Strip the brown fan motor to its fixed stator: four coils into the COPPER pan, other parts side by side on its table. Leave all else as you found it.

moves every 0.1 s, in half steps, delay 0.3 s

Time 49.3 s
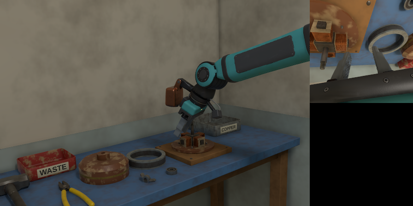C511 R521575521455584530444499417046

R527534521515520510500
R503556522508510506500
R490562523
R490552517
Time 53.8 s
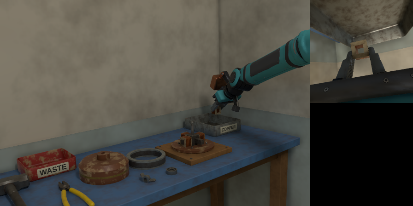C511 R568576614467565569410501456032

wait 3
R502516496501500503500
R502538496501502503500
R501564498
R501570498
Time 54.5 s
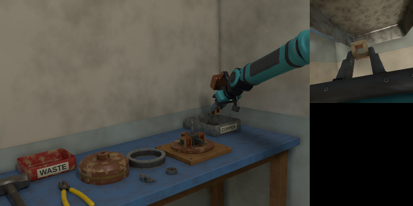C511 R568576614467565569410501457032

R503562499500502500500
R503544499
R502522496
hold
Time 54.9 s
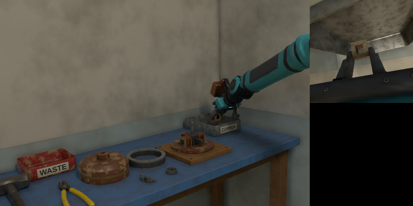C511 R568586614467564569410500457032

R502498496
hold
hold
R503498499500500500514
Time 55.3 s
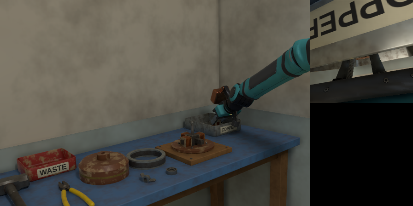C511 R568592614468564570409500458032

hold
hold
hold
R501484498
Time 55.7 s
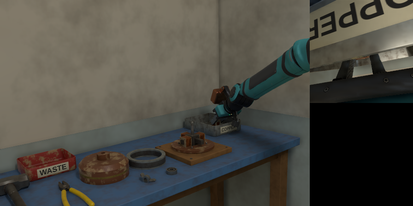C511 R568592614467564570409500458035

R501464498498500499500
R497440492498496499500
R491424481500486500500
R485432462500472500500
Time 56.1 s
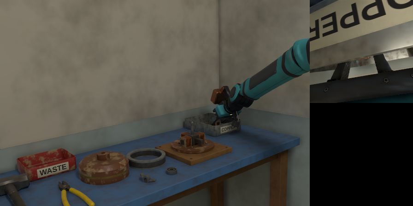C511 R568592614468564570409500458046

R475452443500458500500
R467472424500444500500
R458482404499430502500
R452484389499420502500
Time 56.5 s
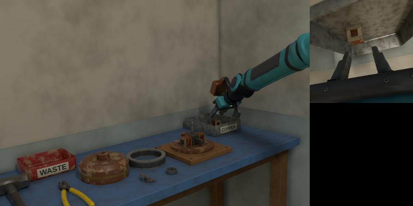C511 R567581611463565567413500451046

R450484379500414503500
R451486375500412503500
R455486375498412501500
R458484374498412501500
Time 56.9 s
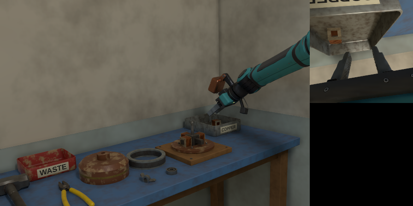C511 R560577596441565548437500422046

R460486374498412501500
R461486374498412500500
R464486375498414500500
R467488383496418500500
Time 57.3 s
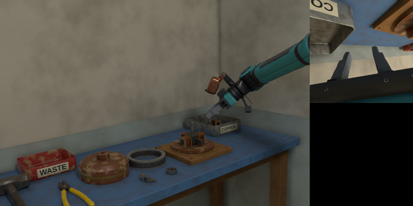C511 R551574574425565512485501401046

R474498399496432499500
R475514420496446500500
R476542443497466501500
R473564460
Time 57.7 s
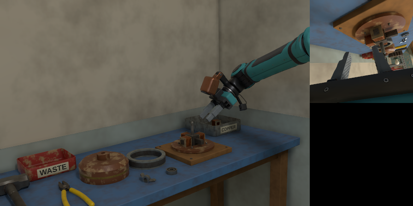C511 R545572553429565473536501407046

R478566475
R484550484
R493524493
hold
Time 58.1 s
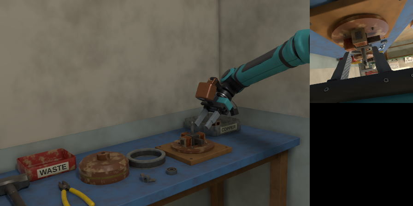C511 R540578541438564456558500419046

hold
hold
R502498497500500500460
R502498497500500500460
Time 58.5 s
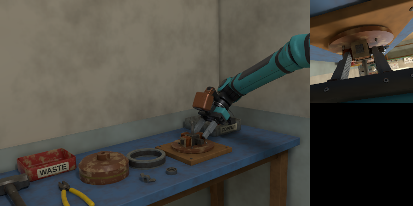C511 R537585539438564455558499419046

R502498497500500500462
R503496500
R508496503
R522496514503498500500
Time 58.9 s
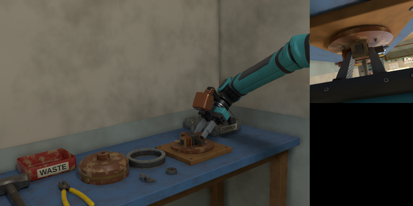C511 R537585539438564455558499419032

R537496524
R548494532
R548484533
R538460525
R526440522500504500500
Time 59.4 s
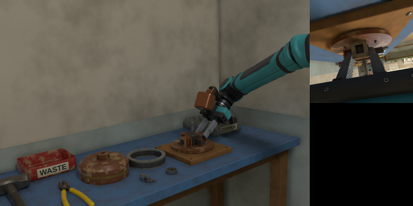C511 R540585541438565455559500419032

R516438526500516500500
R509452539499532502500
R504474558499550502500
R504490575502566501500
